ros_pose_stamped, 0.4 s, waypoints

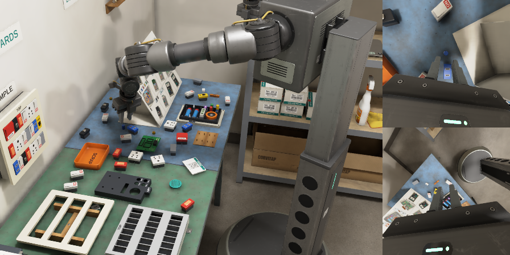R 401 -256 325, 0 0 -100, -100 7 0, 17. L 636 303 63, 27 -8 -96, -24 -97 1, 29. Base. Camera -475 1345 1045, 49 -66 -56, -80 -60 2
right_pose: {position: {x: 0.4011, y: -0.2556, z: 0.3253}, orientation: {x: 0.682, y: -0.732, z: 0.001, w: 0.000}}
right_gripper: {position: 0.0166}
left_pose: {position: {x: 0.6357, y: 0.3035, z: 0.0632}, orientation: {x: 0.983, y: -0.118, z: 0.141, w: 0.023}}
left_gripper: {position: 0.0288}
base: {forward: 0.0000, left: 0.0000, turn_left: 0.000}

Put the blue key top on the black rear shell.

right_pose: {position: {x: 0.4006, y: -0.2552, z: 0.3253}, orientation: {x: 0.682, y: -0.731, z: 0.001, w: -0.001}}
left_pose: {position: {x: 0.6439, y: 0.3021, z: 0.0527}, orientation: {x: 0.981, y: -0.135, z: 0.139, w: 0.019}}
